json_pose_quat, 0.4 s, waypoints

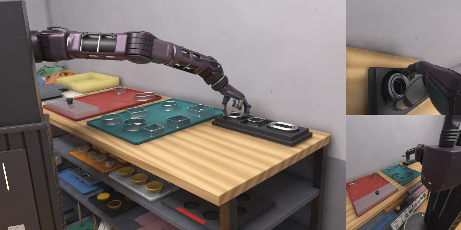R -42 -767 43, -1 0 -100, -31 -95 0, 59, tips 12 3 105, 20 75 105, 5 75 105, -9 36 47, -18 35 43. Base. Camera -1202 -266 428, 93 -22 -29, -24 -97 -5
{"arm": {"position": [-0.042, -0.767, 0.043], "rotation": [0.001, -0.987, 0.159, 0.007], "gripper": 0.059, "thumb": [0.012, 0.003, 0.105], "index": [0.020, 0.075, 0.105], "middle": [0.005, 0.075, 0.105], "ring": [-0.009, 0.036, 0.047], "little": [-0.018, 0.035, 0.043]}, "base": [0.000, 0.000, 0.000]}

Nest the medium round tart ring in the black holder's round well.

{"arm": {"position": [-0.041, -0.767, 0.044], "rotation": [0.002, -0.987, 0.159, 0.006], "gripper": 0.064, "thumb": [0.012, -0.001, 0.105], "index": [0.020, 0.078, 0.105], "middle": [0.005, 0.078, 0.105]}}
